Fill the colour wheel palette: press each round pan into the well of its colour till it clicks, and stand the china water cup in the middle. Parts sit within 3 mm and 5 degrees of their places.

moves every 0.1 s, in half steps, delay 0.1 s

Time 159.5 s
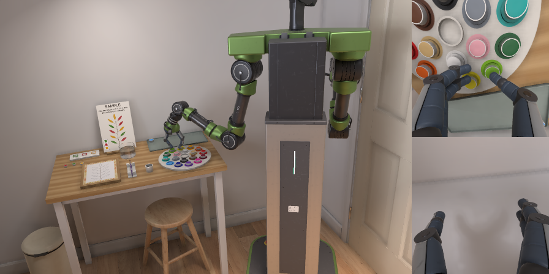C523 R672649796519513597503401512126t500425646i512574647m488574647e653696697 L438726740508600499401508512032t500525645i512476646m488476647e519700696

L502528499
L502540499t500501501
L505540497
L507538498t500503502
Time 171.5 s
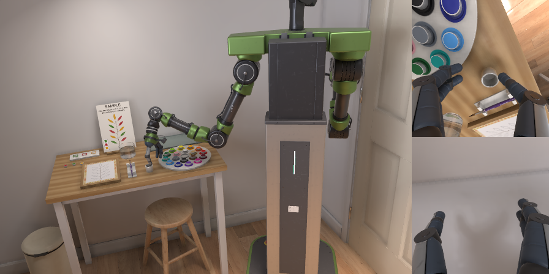C523 R672649796519513597503401512126t500425646i512574647m488574647e653696697 L412721693501600502465502406064t500541646i512460646m488460647e497692693

L469502486496466501500
L472506487498476501500
L480510489500484502500
L489514493
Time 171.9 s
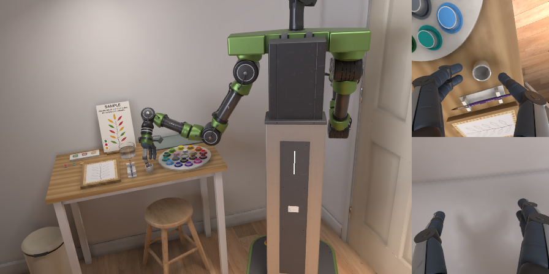C523 R672649796519513597503401512126t500425646i512574647m488574647e653696697 L406722691500600500484500401064t500541646i512460646m488460647e491689693

L497512495
L500508498500500500500
hold
hold
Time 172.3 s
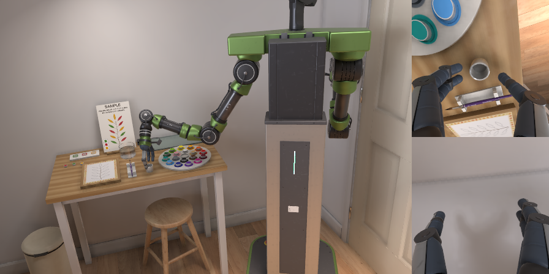C523 R672649796519513597503401512126t500425646i512574647m488574647e653696697 L405724690500600500486500401064t500541646i512460646m488460647e490689693

L500498498
hold
Lt500496500i500504500m500504500
L502508499t500488500i500512500m500512500
L502518500t500488500i500512500m500512500
L502528500t500488500i500512500m500512500
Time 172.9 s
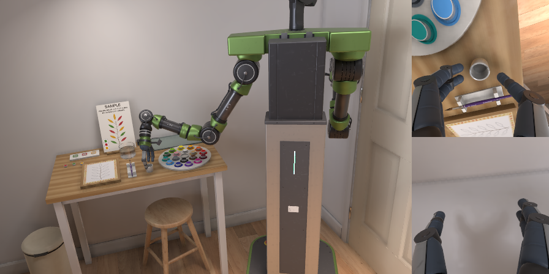C523 R672649796519513597503401512126t500425646i512574647m488574647e653696697 L405725691500600500486500401050t500534646i512467647m488467647e491689693

L502528500t500497499i500502500m500502499
Lt500493498i500505499m500506499
L502508499t500498500i500501500m500501500
Lt500495499i500504499m500504499
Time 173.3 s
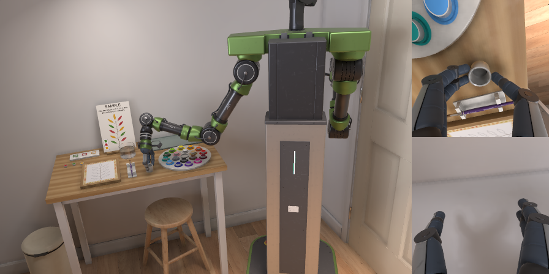C523 R672649796519513597503401512126t500425646i512574647m488574647e653696697 L405729691500600500486500401035t500526645i512474646m488474646e491689693

Lt500491497i500507498m500508498
Lt500487496i500510498m500510497
hold
Lt500489497m500510498
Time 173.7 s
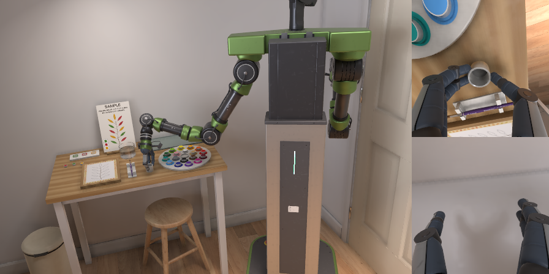C523 R672649796519513597503401512126t500425646i512574647m488574647e653696697 L406729691500600500486500401032t500524644i512475646m488475646e491690693

L500496498
L500486498
L502472499500502500500
L506452501500510500500
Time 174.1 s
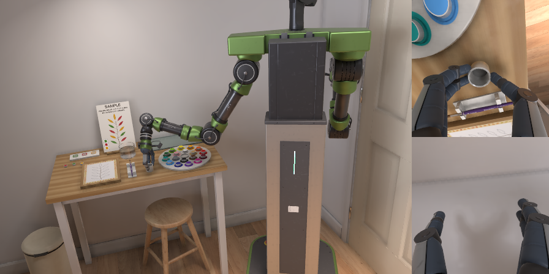C523 R672649796519513597503401512126t500425646i512574647m488574647e653696697 L405728691500600500486500401032t500524644i512475646m488475646e491689693

L518438509500522500500
L543444525500532500500
L571462545500538500500
L590482558500542500500
